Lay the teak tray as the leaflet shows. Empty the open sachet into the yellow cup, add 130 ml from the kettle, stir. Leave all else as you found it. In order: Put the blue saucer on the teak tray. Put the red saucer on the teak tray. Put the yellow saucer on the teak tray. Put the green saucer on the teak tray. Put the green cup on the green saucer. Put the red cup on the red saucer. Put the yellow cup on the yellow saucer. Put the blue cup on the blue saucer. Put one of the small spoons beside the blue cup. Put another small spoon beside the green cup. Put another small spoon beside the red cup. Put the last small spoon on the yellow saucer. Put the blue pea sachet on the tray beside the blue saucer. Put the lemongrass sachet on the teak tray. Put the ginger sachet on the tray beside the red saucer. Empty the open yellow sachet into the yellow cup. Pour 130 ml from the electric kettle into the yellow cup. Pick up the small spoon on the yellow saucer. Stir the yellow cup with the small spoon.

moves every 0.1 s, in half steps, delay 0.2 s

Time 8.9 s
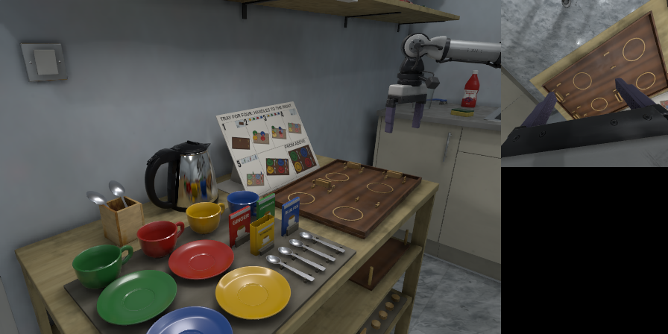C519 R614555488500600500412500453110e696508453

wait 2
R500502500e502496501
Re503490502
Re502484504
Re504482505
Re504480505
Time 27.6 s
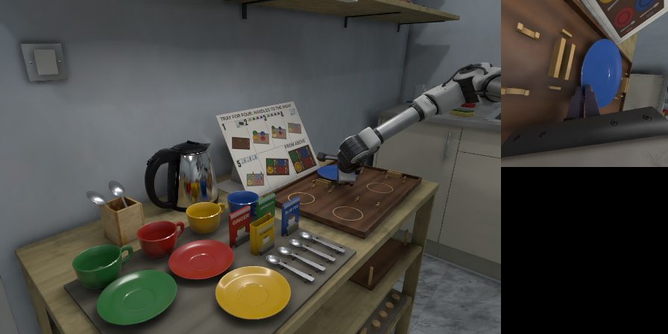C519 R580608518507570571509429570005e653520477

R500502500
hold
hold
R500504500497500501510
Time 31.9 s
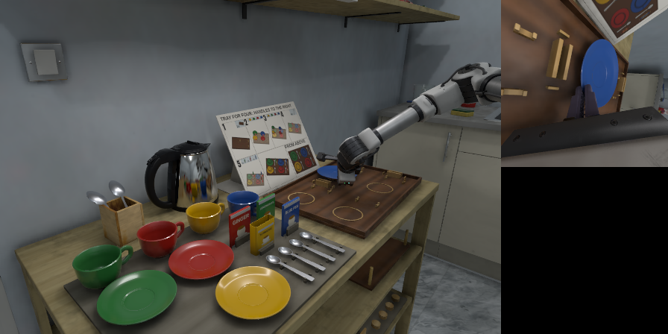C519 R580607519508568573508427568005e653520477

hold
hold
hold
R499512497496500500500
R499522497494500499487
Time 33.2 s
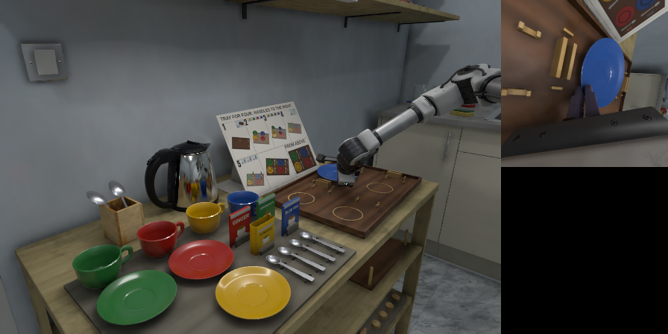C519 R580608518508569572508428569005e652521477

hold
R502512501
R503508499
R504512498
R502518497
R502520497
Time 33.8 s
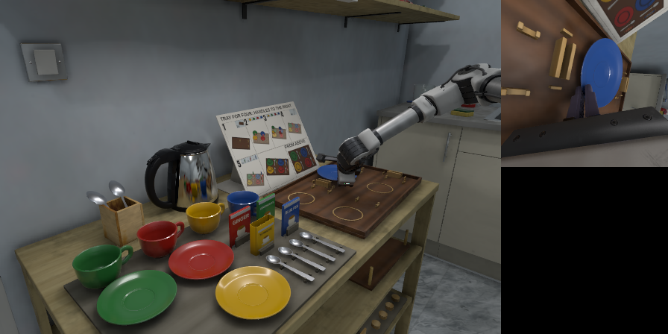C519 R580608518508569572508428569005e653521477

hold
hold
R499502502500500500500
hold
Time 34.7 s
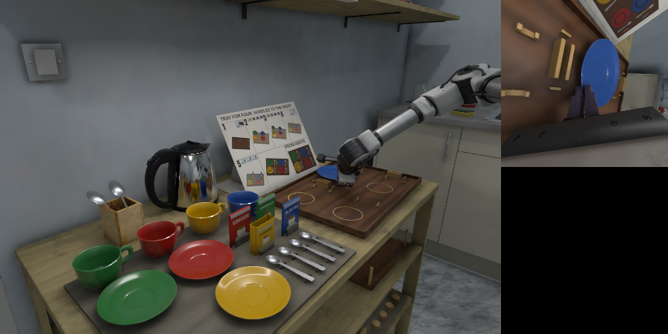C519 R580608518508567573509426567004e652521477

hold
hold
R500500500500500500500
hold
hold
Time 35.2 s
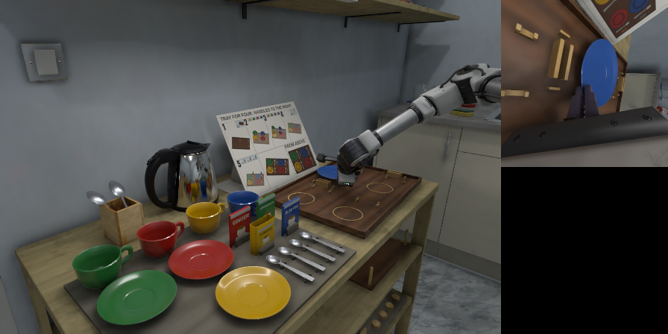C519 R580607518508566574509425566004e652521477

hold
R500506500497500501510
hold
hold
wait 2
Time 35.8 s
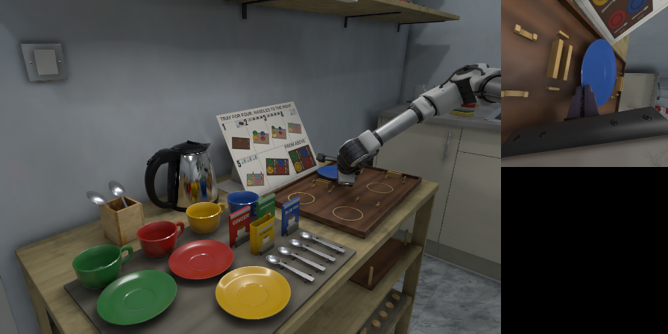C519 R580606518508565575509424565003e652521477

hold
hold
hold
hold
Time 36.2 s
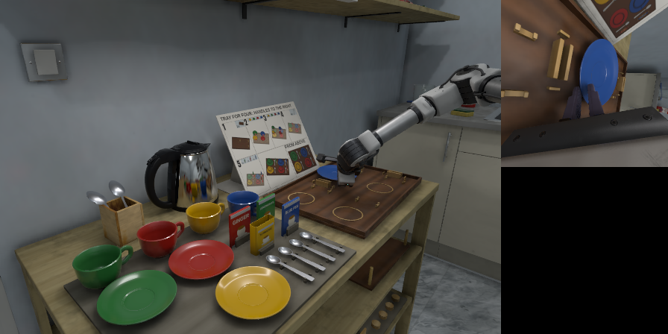C519 R580607518508566574509425566013e652521477

hold
hold
R500500500500500500493
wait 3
R500500500500500500497
hold
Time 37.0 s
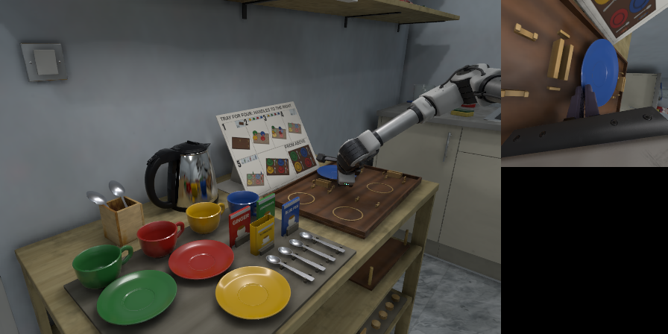C519 R580607518508566574509425566004e652521477

R501506498
R502518497497500501508
R504526498
R504524498
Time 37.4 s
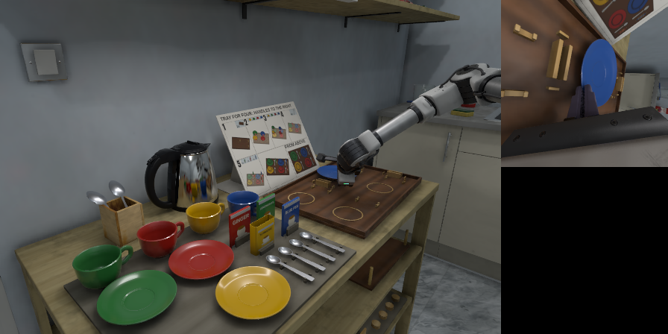C519 R580607519508565575508424565003e652521477

hold
hold
hold
hold
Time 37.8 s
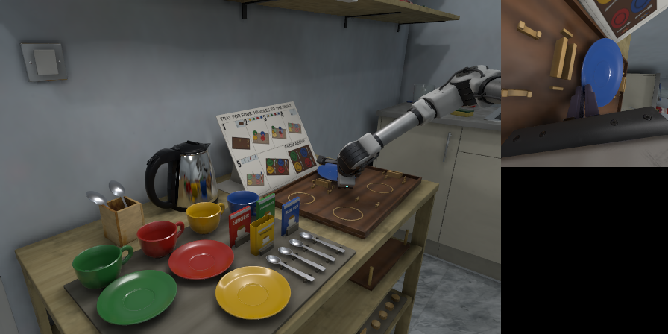C519 R580608518508565575509424565005e652522477

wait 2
R504514500
R504510500
R505508499
R506506497
R506504497
R506502497
hold
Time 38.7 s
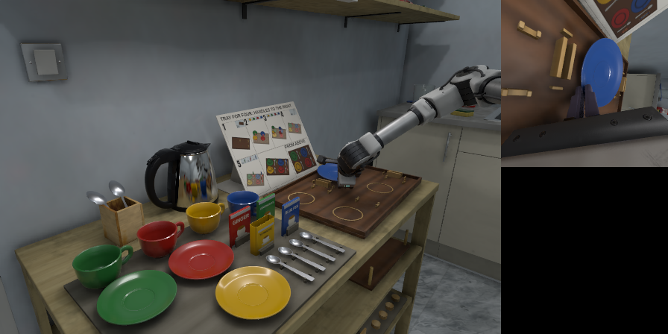C519 R580608518507566575509425565005e652522477

R504502498
R503502499
hold
hold
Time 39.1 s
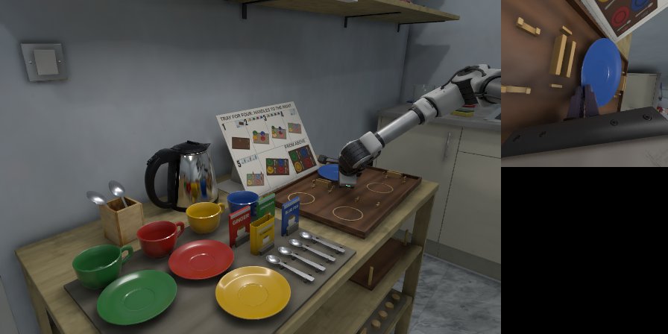C519 R581608518508566575509425566004e653521477

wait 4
R501502498
R500502496
R500500496
hold
R498498499
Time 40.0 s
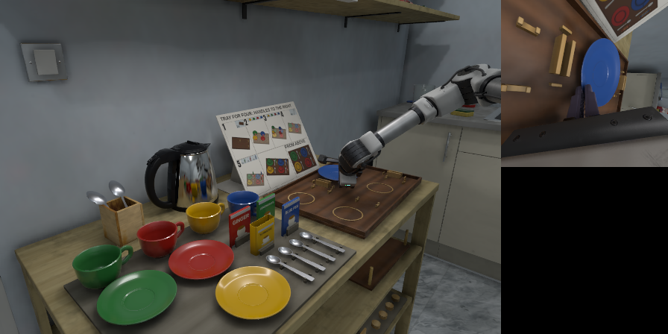C519 R581608517508566574509425566004e653521477

hold
R500498500500500500500
hold
hold
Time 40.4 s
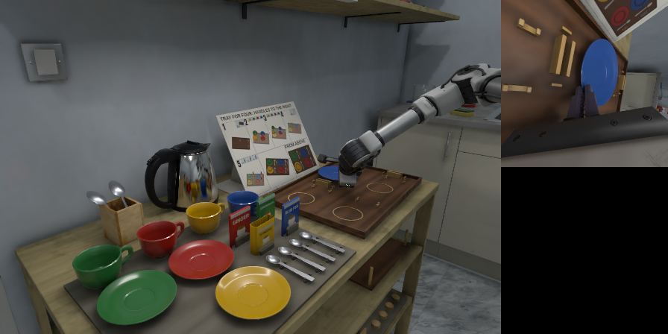C519 R581607517508566574509425566004e653521477

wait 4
R500502500499500502510
R500502500499500502509
hold
hold
hold
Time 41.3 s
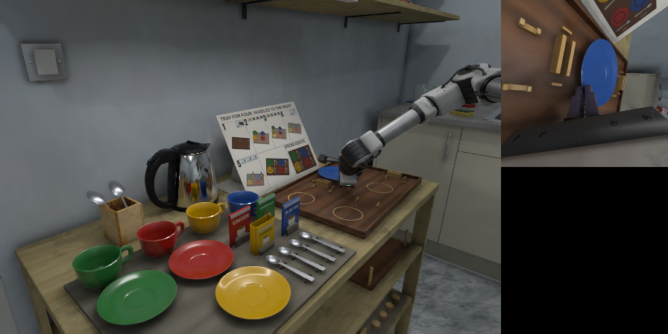C519 R581607517508566574508425566004e653521477

hold
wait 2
R500486488
R497472477
R497456470
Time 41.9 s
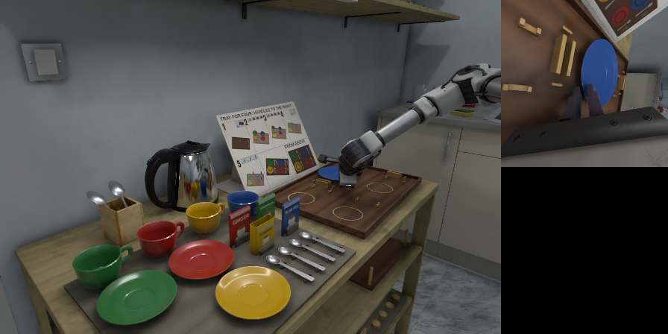C519 R581607517508567574509425566013e653521477

R495446469
R495426465
R492410458
R487406444499498497500
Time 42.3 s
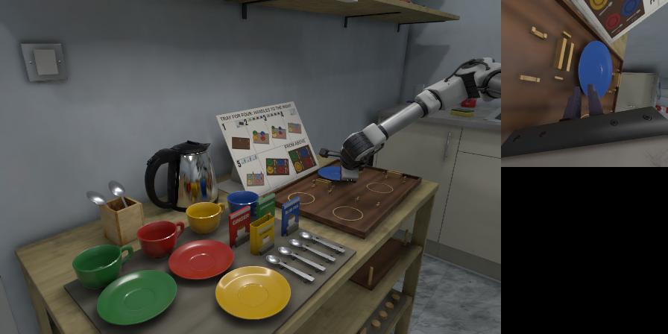C519 R580600512507567574509425566013e654516476

R478418427
R468438412498496499500
R464460400
R460480393500496500500
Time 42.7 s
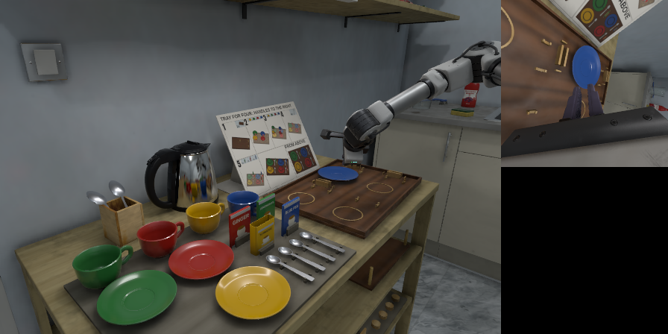C519 R577582501507567574508426566013e654505475

R458492390e415502503
R456498389498498499500e399482494
R456500389498498499500e390478487
R455500390498496499500e383470474
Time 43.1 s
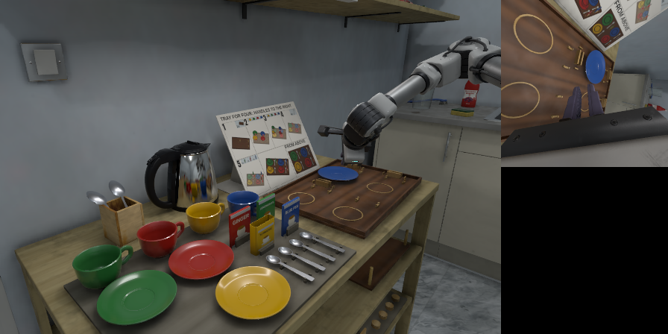C519 R570576480505567574506426567013e641504475

R452500391e386486473
R448500395498496499500e381484458
R442502397e384488453
R437500401498498499500e388492446
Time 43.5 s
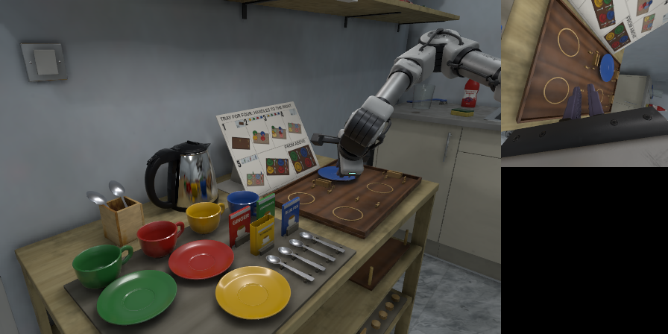C519 R560576457503568574504426568013e618499471

R432498402497496501500e394488436
R427500407e400494433
R422500411497496501500e409506433
R418502415498496499500e413504423
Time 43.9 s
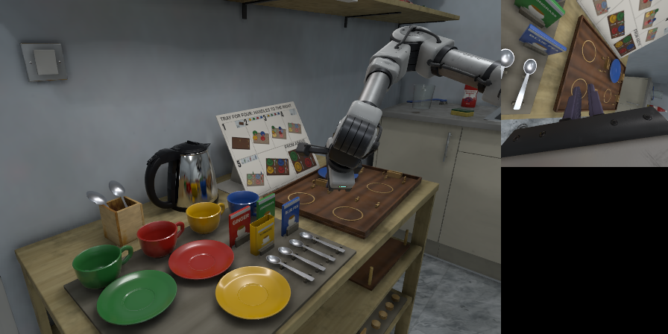C519 R548576437502568573503427568013e595497460

R414500417498496499500e422494420
R409498421e427502418
R406500427497496501500
R402502434
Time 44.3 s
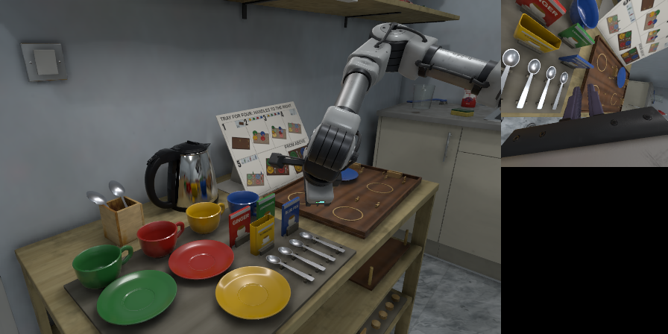C519 R531576419501569572501428569013e577497444

R400500437499496502500
R400502437499496502500e449518412
R400504437497494501500e454510404
R399512439e458522401
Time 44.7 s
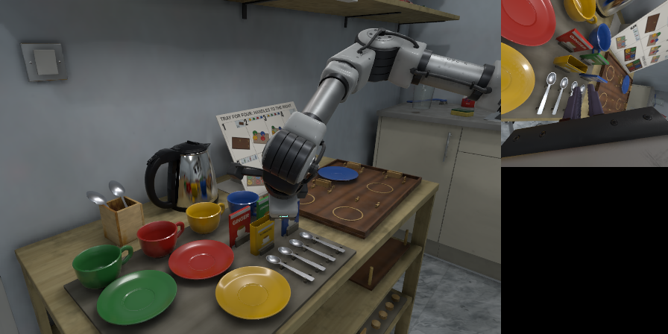C519 R512576405500570572499428570013e564501428

R400524441499494502500
R406544447
R413562454500496500500
R426576464498496499500
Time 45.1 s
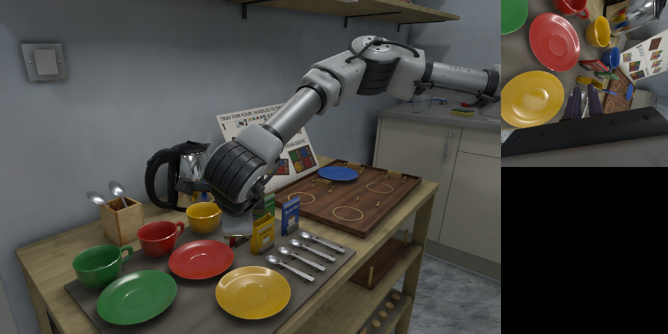C519 R492578392498570571498429570013e556507408

R439580474
R458566485499496502500
R475548492
R487526499
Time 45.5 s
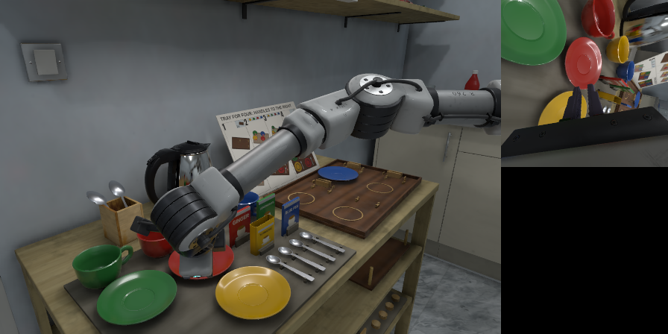C519 R476592384497571570496430571013e551523388

hold
hold
hold
hold
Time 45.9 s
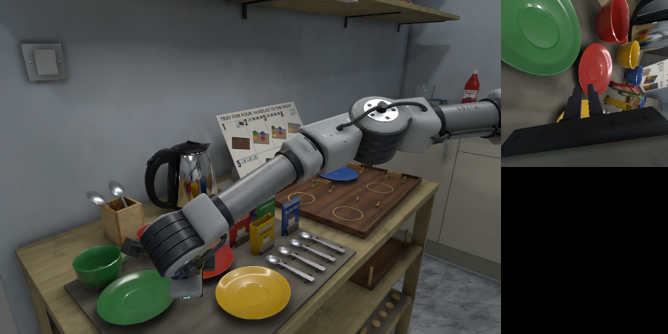C519 R473598383496571570495429571013e552529382

hold
hold
R500512507
R501524514
R502536520
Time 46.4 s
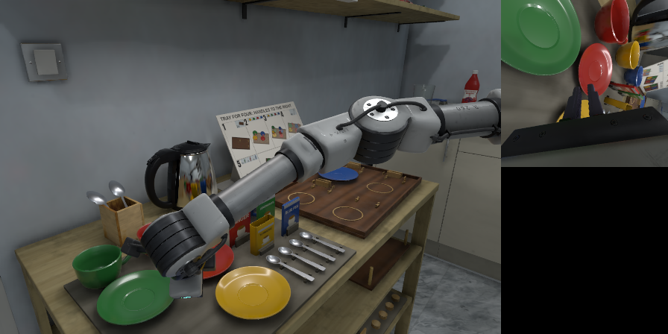C519 R473598383495571570495430571013e552529382

R501536522
R502532520
R502524517
R500518516
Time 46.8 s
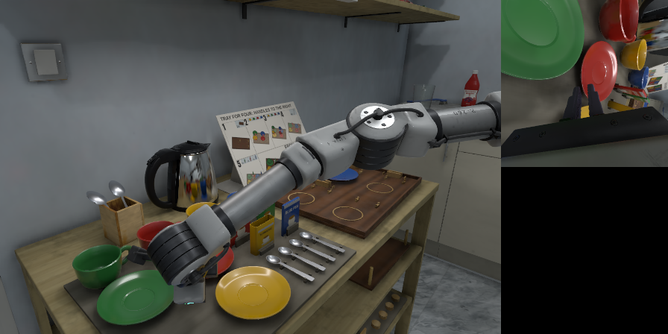C519 R473605387496571570495430571013e552532384

R499514513
R499510509
hold
R499502502500500500496
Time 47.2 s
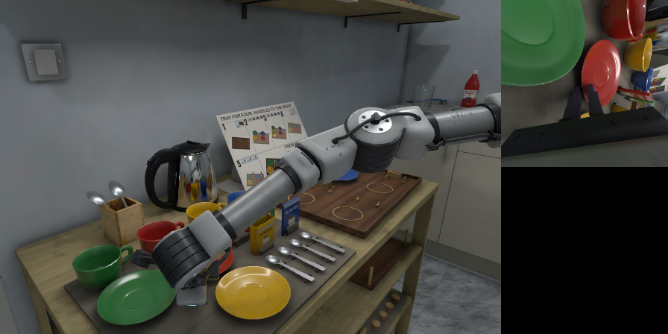C519 R474609390496571570495430571013e552535386

hold
R499502502500500500496
R500502500500500500497
hold
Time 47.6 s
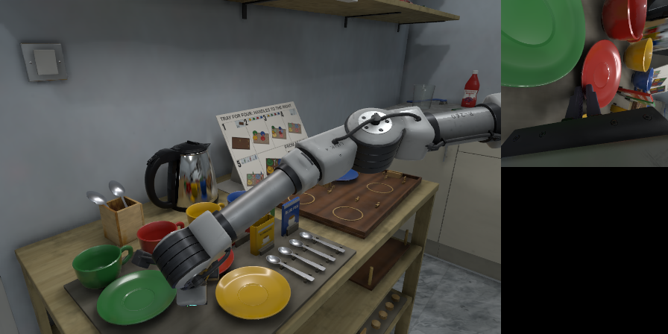C519 R473609390496571570495430571008e552535386

hold
hold
hold
hold
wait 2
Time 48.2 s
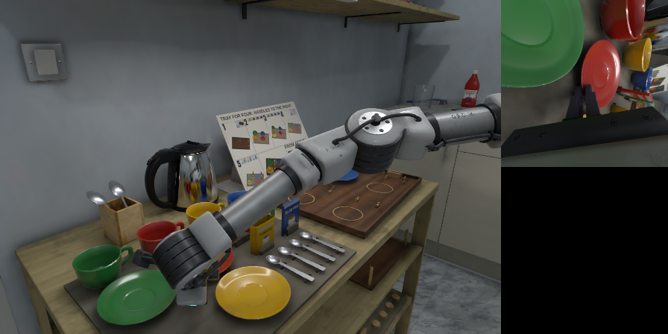C519 R473609390495570571496429570006e552535385

hold
R501484491
R502464485
R500442479
R500432479
R501420482
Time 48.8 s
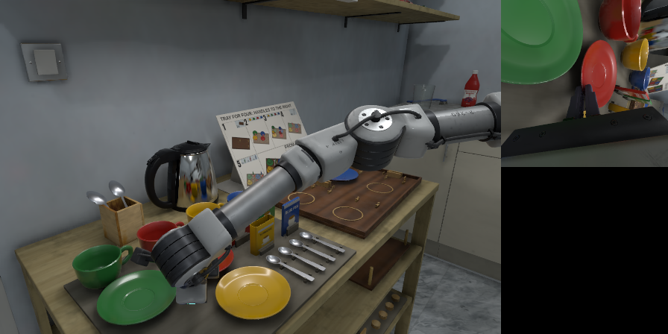C519 R474606389495570571496429570005e552533386

R501408491500502500500
R504396500500504500497
R513392510500506500500
R536404533500510500500e509436563
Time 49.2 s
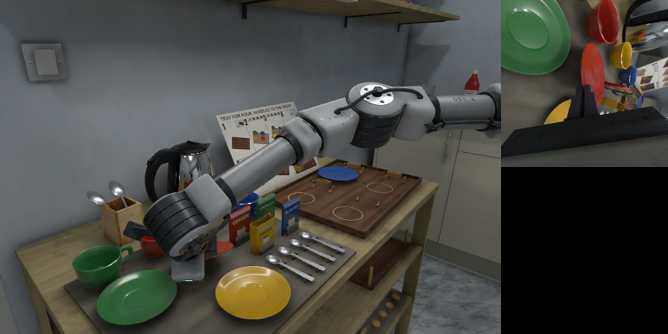C519 R474590385496571570496430571003e551523388

R560428556502516501504
R578456573503518499500
R585478577501520498500
R588492579501520498500
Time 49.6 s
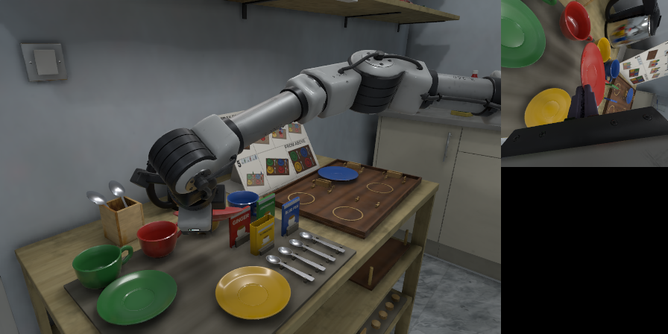C519 R480571391500571570501430571003e553510400

R589498582501520498500
R589500582501518498500
R589502582501520498500
R590502580501520498500
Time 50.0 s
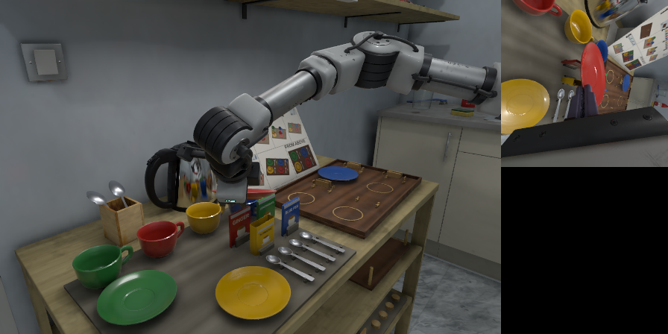C519 R498568407509571570510430571003e560502420

R590502580501520498500
R588500579500518500500
R588500579500518500500
R588502579501520498500
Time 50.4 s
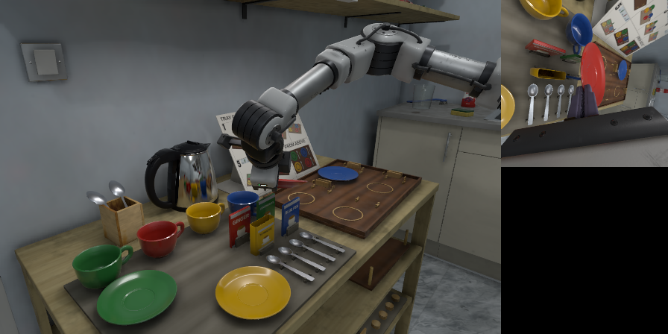C519 R516568423518571568518430569003e571497437

R590502580501520498500
R588502579501520498500
R588500579501518498500
R586500578503518499500
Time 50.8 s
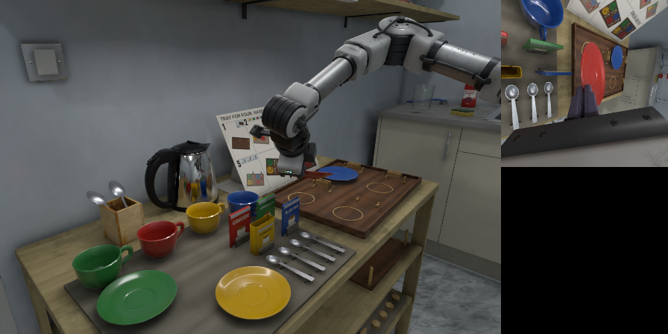C519 R533569439527571565527430566003e585493450

R588500579502518501500
R588498579500520500500
R586498578501520498500
R587500577501518498500
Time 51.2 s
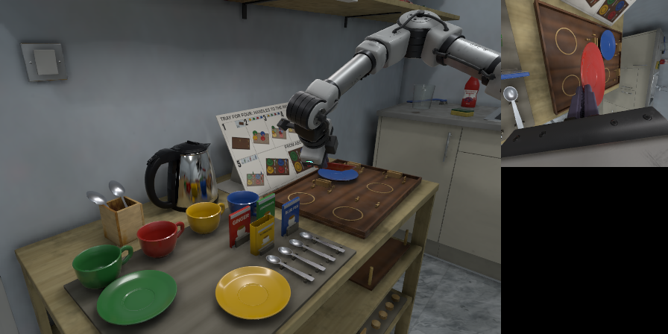C519 R551569455535571561535430562003e602489460

R587500577501518498500
R587500577501518498500
R586500578501518498500e591512523
R585502577500518500500e593522524
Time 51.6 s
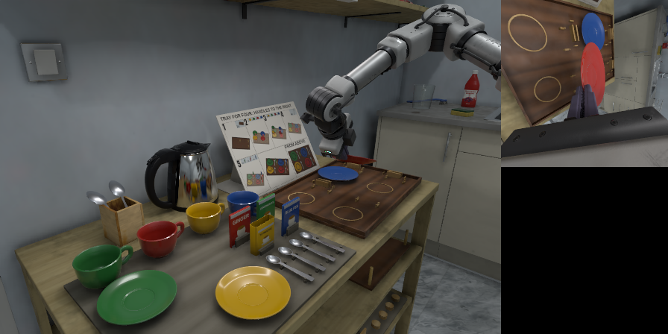C519 R569569471542571556543430557003e620486466

R586512576500518500500
R579530571503518499500
R570552562503518499500
R552572546501514498500
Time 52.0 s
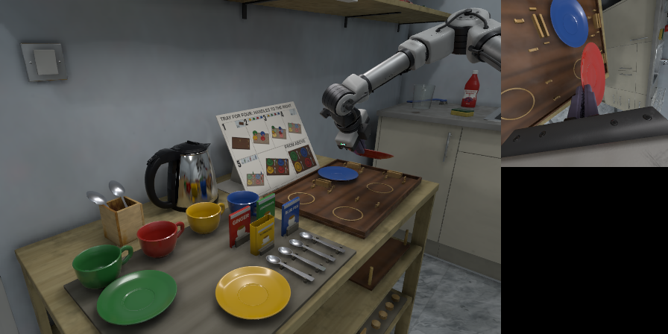C519 R587570487549572550550430551003e638488470

R534582529500510500500
R517570515500506500500
R506550506
R500524500
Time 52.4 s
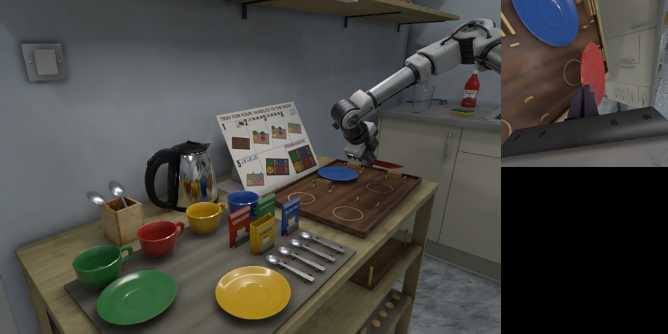C519 R598583497554571545555430545003e644495473

hold
hold
hold
R500500500501500498500
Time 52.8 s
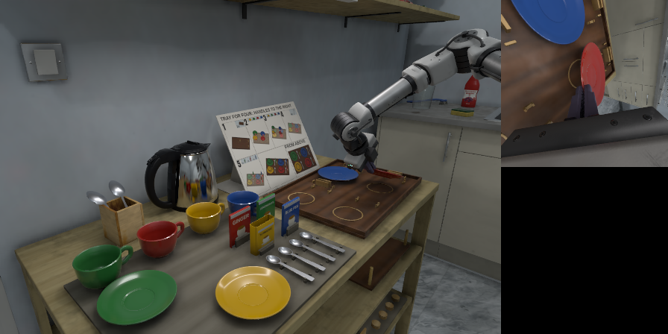C519 R599590497555571544555430545003e643499474

hold
hold
R500498500
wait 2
R502512501
R504528500
